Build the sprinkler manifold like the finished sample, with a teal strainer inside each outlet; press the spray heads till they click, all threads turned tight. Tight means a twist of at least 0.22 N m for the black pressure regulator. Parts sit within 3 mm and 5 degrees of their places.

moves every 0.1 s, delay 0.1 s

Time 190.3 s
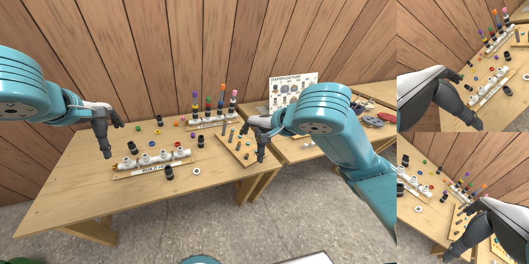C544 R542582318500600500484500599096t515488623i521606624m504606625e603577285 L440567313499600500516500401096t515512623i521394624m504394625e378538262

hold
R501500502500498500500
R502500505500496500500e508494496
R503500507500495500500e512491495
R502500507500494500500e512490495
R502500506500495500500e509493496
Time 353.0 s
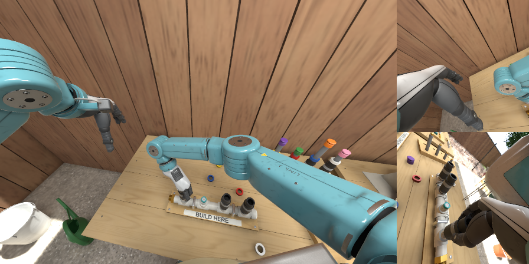C544 R483641307499600499563500422032t516522624i522569625m504569626e527572299 L439567318499600500516500401096t515512623i521394624m504394625e384554269

R500509500
R499507500
R499505500500501500500
R500503500500508500500
R500503500500517501500
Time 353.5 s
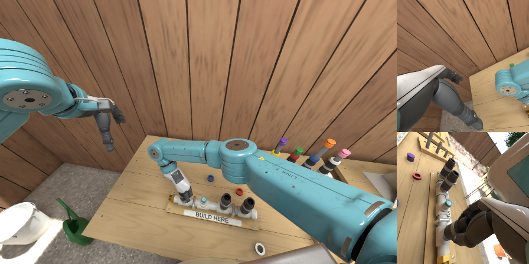C544 R483645307499600499562500421032t516522624i522569625m504569626e525574298 L439567318499600500516500401096t515512623i521394624m504394625e384554269

R500503500500527501500
R500503500500537501500
R500503499500548500500e540510510
R499503499500555500500
R499503500500559501500
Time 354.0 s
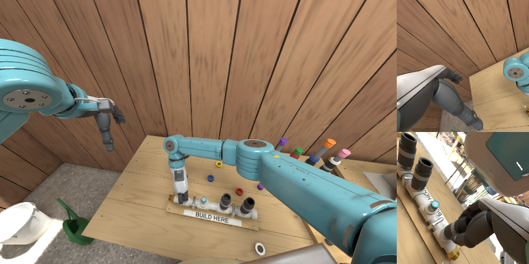C544 R483645307498600501502501400032t515522624i522569625m504569625e537577301 L439567318499600500516500401096t515512623i521394624m504394625e384554269

R499503500500560501500
R499503500500560501500e559513494
R499503500500559501500
R500503501499555502500
R499502500499552502500e533515482
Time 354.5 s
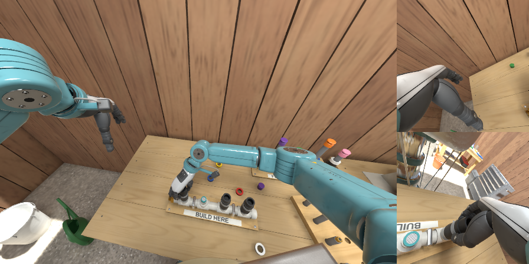C544 R483645307500600504413502450032t516522624i522569625m504568625e567584300 L439567318499600500516500401096t515512623i521394624m504394625e384554269

R499503500500551501500e523525474
R499503500500551501500
R499503501500553501500i499494499
R499503501500557501500
R500502501501560501500
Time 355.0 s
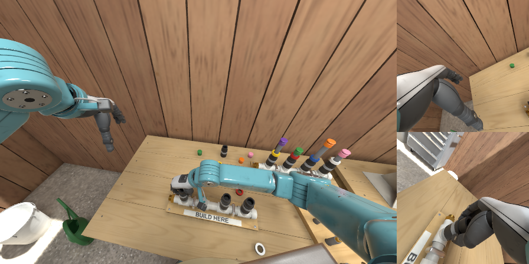C544 R482645307502600503409500541032t515521624i522568625m504568625e576596287 L439567318499600500516500401096t515512623i521394624m504394625e384554269

R500502502501560501500
R500502502501560501500t503514497e455525467
R500502502501560500500
R500502501501550500500e453509479
R501502500501537500500
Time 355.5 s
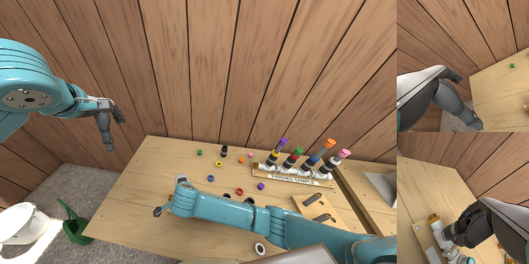C544 R483645308502600501492499600032t514521624i521568625m504568625e557611269 L439567318499600500516500401096t515512623i521394624m504394625e384554269

R501502500500522500500
hold
hold
R500502500501499501500t503512498i499494499
R499502500500497502500t501505499i500497499m500498499
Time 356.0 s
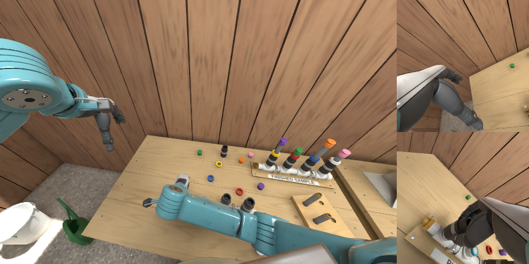C544 R483645308502600500518499598032t515522624i521569625m504568626e547612265 L439567318499600500516500401096t515512623i521394624m504394625e384554269

R499502499500491502500t500499500i500501500m500501500
R499502499500483501500m500501500
R499502499500472500500t500498500i500502500m500502500
R500501499500463500500t500498500i500502500m500502500e537493519
R501500499500455500500t500496500i500504500m500504500
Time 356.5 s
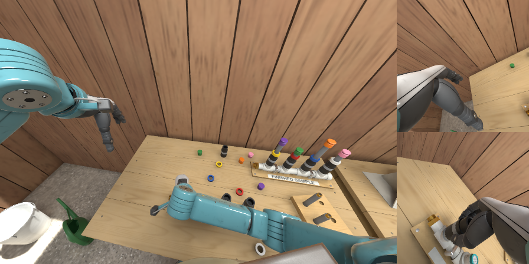C544 R482646307501600501486499599036t515520624i521571625m503571626e555612267 L439567318499600500516500401096t515512623i521394624m504394625e384554269

R501500500499449500500t500497500i500503500
R501499500499446500500t500499500i500503500m500504500e540472533
R501499500499446500500
R501500500499446500500
R501500500499448500500i500501500
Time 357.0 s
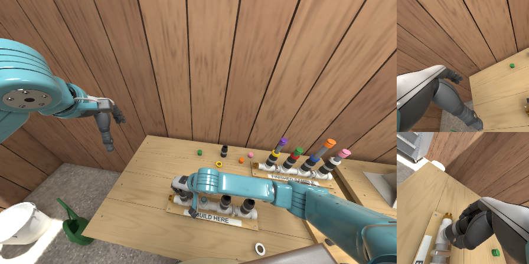C544 R483646307501600501411501546043t515517624i521575625m503576626e575600282 L439567318499600500516500401096t515512623i521394624m504394625e384554269

R501499501499451501500
R501499502499453501500
R501498502499452500500
R500499501500450500500
R499499500500447500500
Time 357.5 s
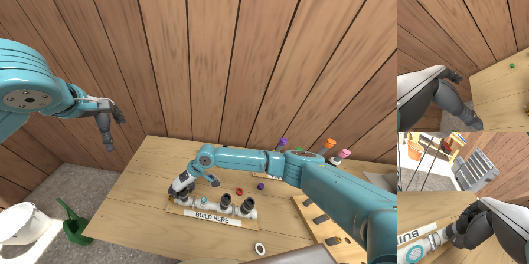C544 R484646307501600501409501459044t515517624i521576625m503576626e572585298 L439567318499600500516500401096t515512623i521394624m504394625e384554269

R500499500499445500500
R500499501500445500500
R500499501500445499500
R500500500500445499500
R500500500500445499500
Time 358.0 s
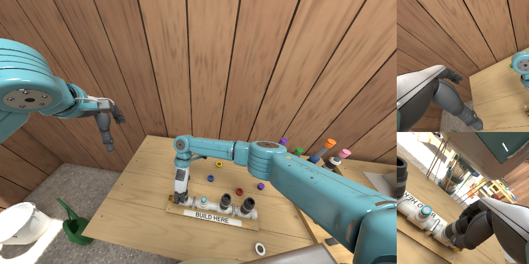C544 R484645307500600500486500401044t515517624i521576625m503576626e547580302 L439567318499600500516500401096t515512623i521394624m504394625e384554269

R500500501501445499500
R499499501501447499500e460487488
R499500501501456499500
R500500501501468499500
R500500501501482500500
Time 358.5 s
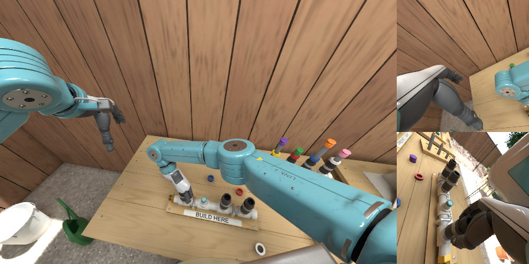C544 R483645308500600500568500427044t515517624i521576625m503576626e524573297 L439567318499600500516500401096t515512623i521394624m504394625e384554269

hold
hold
hold
R501500499500502500500t500502500i500498500m501496499
R501500498499503499500t500505500i500496500m501494499
R501500499499503499500t500504501i500496501
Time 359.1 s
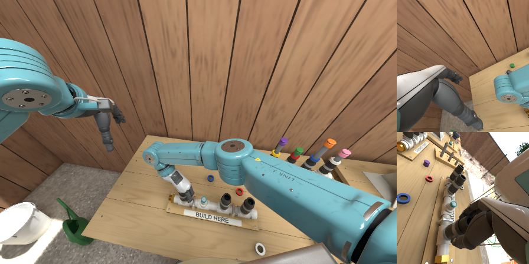C544 R483645308500600501575501434043t515518624i521576625m504575625e523573297 L439567318499600500516500401096t515512623i521394624m504394625e384554269

R500500500500504500500t500503500i500496500m500496500
R500501500500511500500t500498500i500495500m500496500
R500501499500521500500i500494500m500501500
R500501499500537500500t501502500i500499500m499500500e521503508
R500501499500550501500t501509499i499497499m500498499
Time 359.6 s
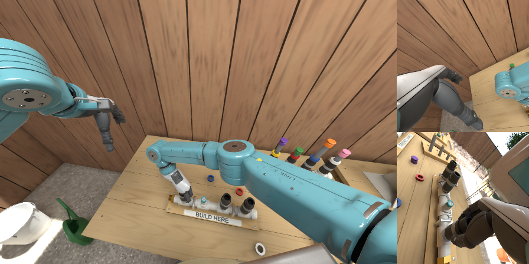C544 R484645307501600500562500421036t515519624i521569626m504570625e524574297 L439567318499600500516500401096t515512623i521394624m504394625e384554269

R500500500500556501500t501513498i499494498m500496499
R501500500500558500500t501510498
R500500499500558500500t501510498i500492498e560514505
R500500499500558500500t502511498m500496499
R500500499500558500500
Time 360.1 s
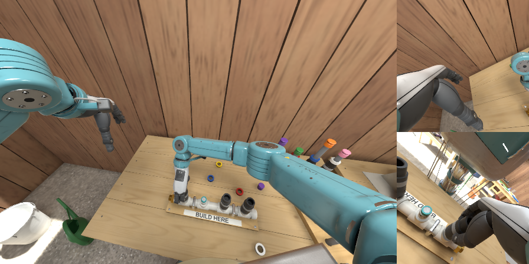C544 R484645307501600501467501406032t514522624i521569625m504570625e549580302 L439567318499600500516500401096t515512623i521394624m504394625e384554269

R500500499500558500500
R500499499500555501500
R500499499500551501500e535513483
R500500499500549501500e524521477
R500500499501550500500
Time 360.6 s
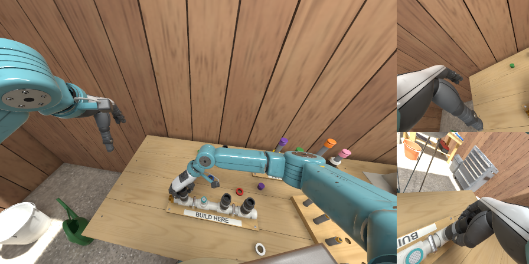C544 R483645307501600500402501479032t514522624i522569625m504570625e574586296 L439567318499600500516500401096t515512623i521394624m504394625e384554269

R500500499501552500500
R499500499501556500500
R499500500501558500500
R499500500501559499500t504510498i499491498
R500500500501559499500e455525469
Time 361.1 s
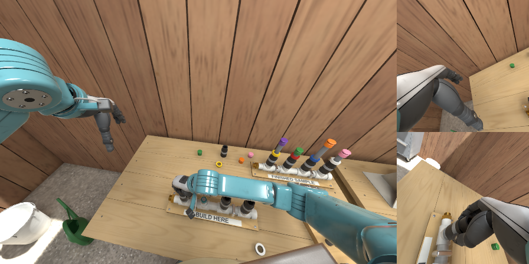C544 R483646307500600499428500569032t514523624i522570625m504570625e573603279 L439567318499600500516500401096t515512623i521394624m504394625e384554269

R500499500501558499500
R500499500501549499500e453510480
R499499499501537499500
R499499499501521499500
R500499499500508499500
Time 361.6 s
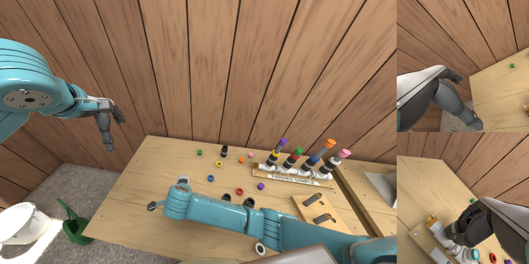C544 R483646307500600500512500599032t516522624i521570625m504570625e551612267 L439567318499600500516500401096t515512623i521394624m504394625e384554269

hold
hold
R499499499500498500500t500509498i499492498
R499499499500496500500t500504499i500497499m500499499
R500498499500490500500t500499500i500501500m500501500
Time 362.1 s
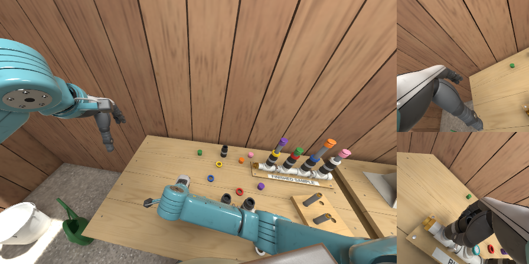C544 R483646307500600500519500598032t516523624i521570625m504570625e548612266 L439567318499600500516500401096t515512623i521394624m504394625e384554269

R500499499500483500500m500501500
R500499499500473500500t500498500i500501500m500501500e527496514
R500500499500463500500t500497500i500502500m500502500
R500500499500454500500t500496500i500503500m500504500
R501500499499449500500t500498500e543478528
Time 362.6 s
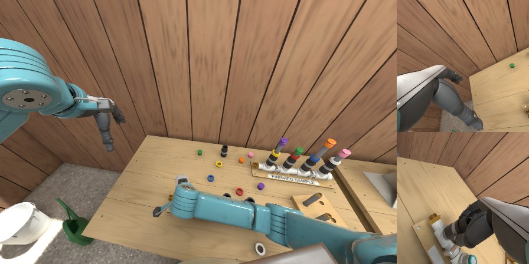C544 R483645307501600500479500598037t516520624i521573625m503572625e560610271 L439567318499600500516500401096t515512623i521394624m504394625e384554269

R501500499499446500500t500499500i500502500m500503500
R501500500499446501500
R501500500499447501500t499499500i500501500
R502500501499448500500m501500500
R502499502499451500500
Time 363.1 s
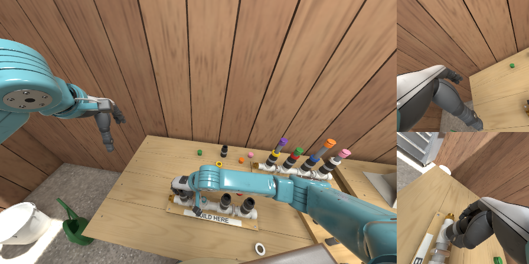C544 R483646306501600500407501537043t516518624i521576626m503576625e577596287 L439567318499600500516500401096t515512623i521394624m504394625e384554269

R501499502499454501500
R500500502499453500500
R500500501499450500500
R500499501499448500500
R500499501499446501500
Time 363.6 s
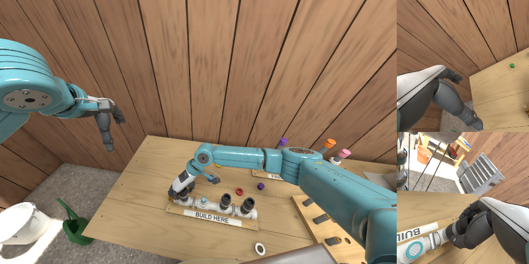C544 R484646307501600500413501451044t515517624i521576626m504576625e569583300 L439567318499600500516500401096t515512623i521394624m504394625e384554269

R499499500500445500500
R499499500500445500500
R500499501500445500500
R501500501500444499500
R500500501501444499500
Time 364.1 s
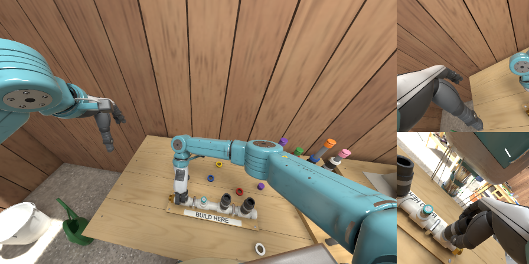C544 R484645307499600499494499400044t515517624i521576626m504576625e541578302 L439567318499600500516500401096t515512623i521394624m504394625e384554269

R499500501501447500500e459487489
R500500501501456499500
R500500501501467499500
R500500500500482500500
R500500500500494500500
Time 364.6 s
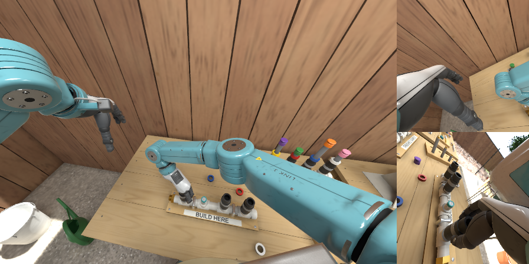C544 R484645307500600500572499430044t515517624i521576626m504576625e523573297 L439567318499600500516500401096t515512623i521394624m504394625e384554269

hold
hold
R500501500501501500500t500503500i500497500m500497500
R500501500501502500500t500505500i500494500m500495500
R500501501501503500500m500495500
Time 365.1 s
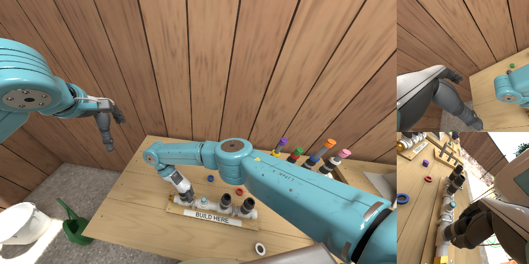C544 R484645307500600500575500434041t515519624i521575626m504575625e522573297 L439567318499600500516500401096t515512623i521394624m504394625e384554269

R500500501500504500500t500504500i500494500m500495500
R500500500500511500500t500498500i500499500m500495500
R501500500500521500500t500501500i500498499m500499500
R500501499500536501500t501507499i499495499m500499499
R500501499500548501500t501512498i499492498m500497498e534507512
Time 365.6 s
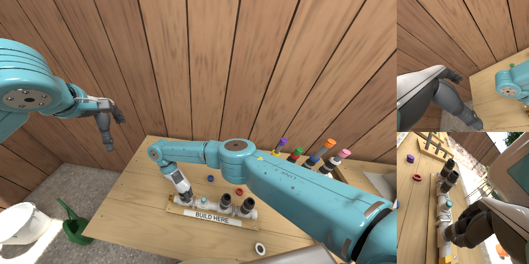C544 R484645308500600501557500418035t515520624i522570625m504571626e524574298 L439567318499600500516500401096t515512623i521394624m504394625e384554269

R500500499500554500500
R500500499500555500500t502512498i500492498m500496499
R500500499500555501500t502511498
R500500500500555501500e558512502
R500500500500555501500i499492498m500497499
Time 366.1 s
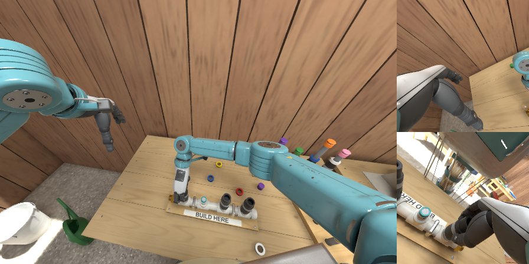C544 R484645307500600501462501407032t514522624i522569625m504570625e548580302 L439567318499600500516500401096t515512623i521394624m504394625e384554269

R500500500500554501500
R500500500500552501500
R500500500500549500500
R500501500500547500500
R500501499500546500500
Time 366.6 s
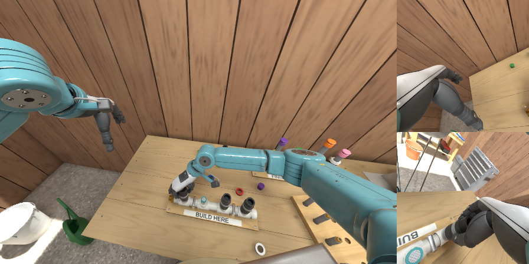C544 R483645307501600501403501477032t514523624i522570625m504570625e573584298 L439567318499600500516500401096t515512623i521394624m504394625e384554269

R500501499500549500500
R499500500501552501500
R499500500501554500500
R499500501501555500500
R499500501501556500500
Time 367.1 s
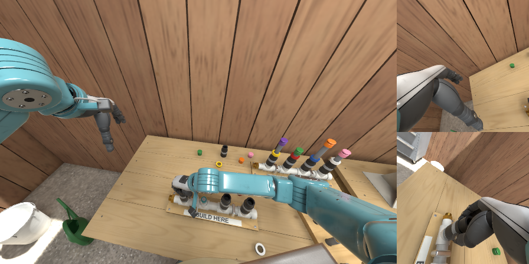C544 R483645307500600500423500564032t514523624i521570625m504571625e576598285 L439567318499600500516500401096t515512623i521394624m504394625e384554269

R500500501501556500500e457527469
R500500501501556499500
R500500501501554499500
R500500500501545499500e454506481
R500500500501534499500
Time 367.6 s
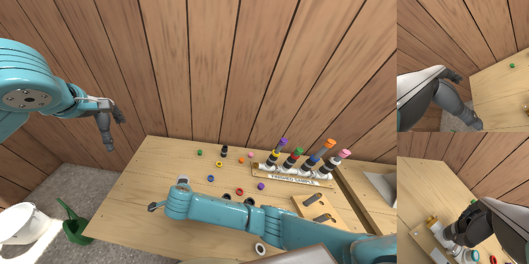C544 R483646307499600500513500599032t515522624i521569625m504570625e553611269 L439567318499600500516500401096t515512623i521394624m504394625e384554269

R500499500500519499500
R500499499500507500500
hold
hold
R500499499500498500500t501509499i499493499m500498500
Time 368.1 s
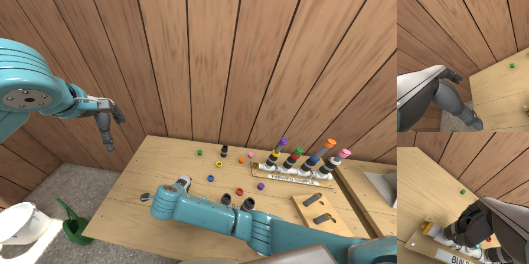C544 R483646307500600501536500593032t515522624i521569625m504570625e544611266 L439567318499600500516500401096t515512623i521394624m504394625e384554269

R500499500500496500500t500503500i500497500m500499500
R500499500500490500500t500499500i500500499m500500499
R500500499500483500500t500499500i500501500m500501500
R500500499500473500500t500498500i500502500m500502500
R500500499500463499500t500498500i500502500m500503500e536494518
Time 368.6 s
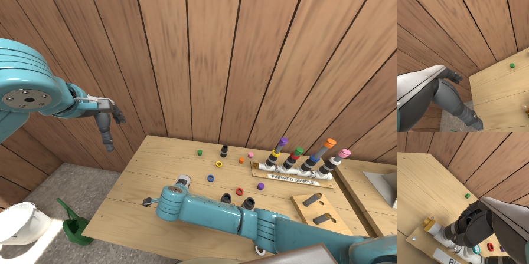C544 R483645307500600501518500598036t515521624i521572625m504572625e548611267 L439567318499600500516500401096t515512623i521394624m504394625e384554269

R500500500500454499500t500496500i500503500m500503500
R500500500500448500500t500497500i500503500m500503500
R501500499499445500500e546476530
R501500499499445500500
R501500500499445500500i500501500m500501500
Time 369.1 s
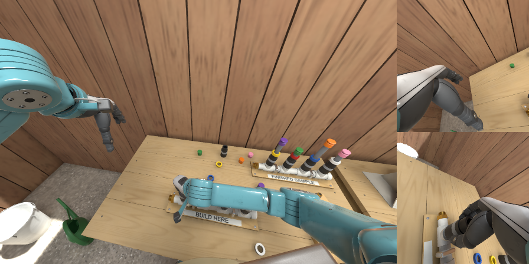C544 R483645307501600501434500575043t515518624i521575625m504576625e569604279 L439567318499600500516500401096t515512623i521394624m504394625e384554269

R501499500499446500500
R502499501499449500500
R501499501499453500500
R501499502499455500500
R500500502499454500500
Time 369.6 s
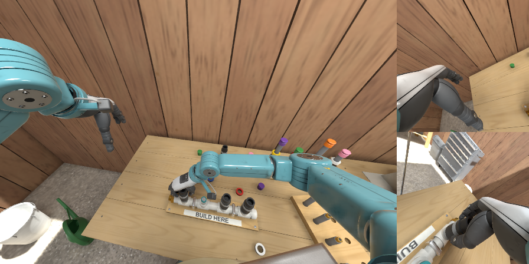C544 R484645306501600502400501491044t515517624i522576625m504576625e577586296 L439567318499600500516500401096t515512623i521394624m504394625e384554269

R500499502499451500500
R500499501499447500500
R499499500499445500500
R499499500499445500500
R500499500500445500500
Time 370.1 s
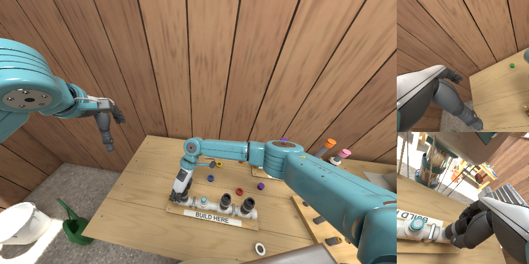C544 R484645307500600501449501414044t515517624i522576625m504576625e558580303 L439567318499600500516500401096t515512623i521394624m504394625e384554269

R500500501500444499500
R500500501501444499500e443485492
R500500501501446499500
R500500501501456499500
R500500501500468499500
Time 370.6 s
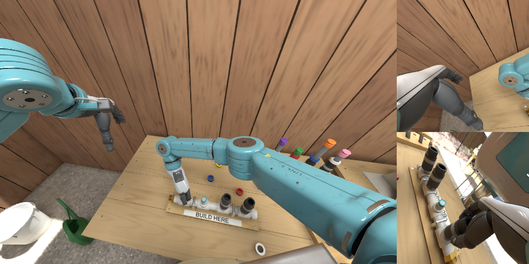C544 R484645307499600500544500410044t515517624i522576625m504576625e530574300 L439567318499600500516500401096t515512623i521394624m504394625e384554269

R500500501501482499500
hold
hold
R500500499500501500500t500503500i500497500m500497500
R499500499499502501500t500505500i500495500m500495500
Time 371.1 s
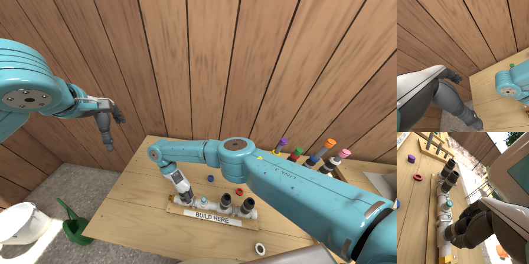C544 R484645308500600501563500422044t515517624i522576625m504576625e524573298 L439567318499600500516500401096t515512623i521394624m504394625e384554269

R500500500499502501500t500505500i500495500m500495500
R500500500500504500500t500505500i500495500m500495500
R500500500500511500500t500499500i500495500m500495500
R500500500500522500500i499500500m500498500
R500501499500537500500t501506499i499497499e527504510
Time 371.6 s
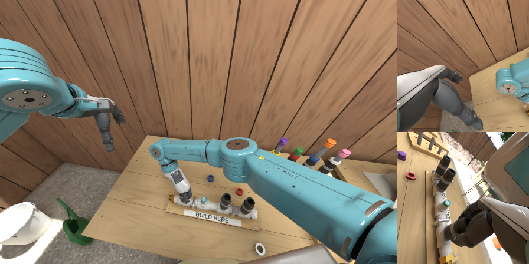C544 R484645307500600500552500415035t515520625i522570626m504570626e525573298 L439567318499600500516500401096t515512623i521394624m504394625e384554269

R500501499500551500500t501511498i499494498m500498499
R501500500500558500500t501515497i500491498m500496498
R501500499500559501500
R500500499499559501500i500491498e562511502
R500500499499559501500t503513498
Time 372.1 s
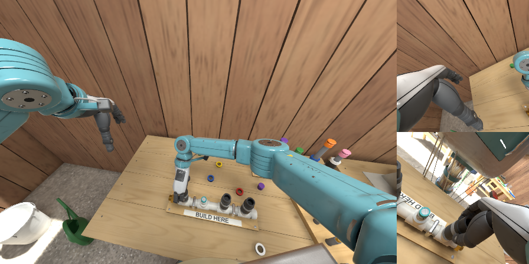C544 R483645307500600501460501408032t513522624i521570625m504570625e548578303 L439567318499600500516500401096t515512623i521394624m504394625e384554269

R500500499499556500500
R500500499500553500500
R500500499500549501500
R500500498500546501500e527517482
R500500498500547501500
